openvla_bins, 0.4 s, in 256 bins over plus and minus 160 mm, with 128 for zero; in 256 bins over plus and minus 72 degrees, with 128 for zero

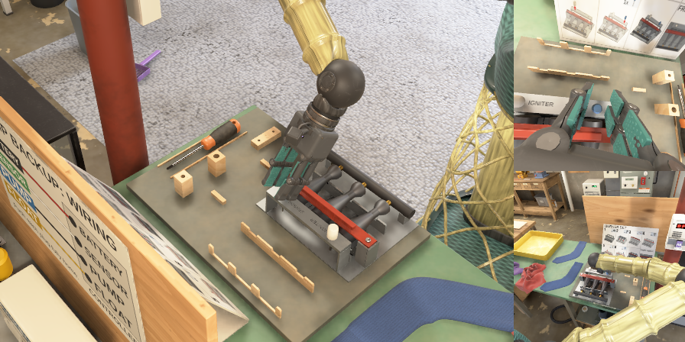R 49 27 1345, -44 79 42, -54 -61 58, 32. Camera 1108, 1 -70 -72

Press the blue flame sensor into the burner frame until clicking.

131 104 107 128 128 128 72
